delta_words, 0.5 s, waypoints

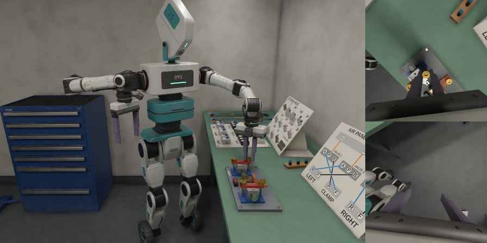R -257 394 1069, 0 100 0, -58 0 -81, 100. L 307 513 1075, 0 100 1, 84 0 -55, 23. Base. Camera 602, 0 29 96, 100 2 0

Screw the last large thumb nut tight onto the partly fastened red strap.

L right 0 cw 65 close 9 B500500500
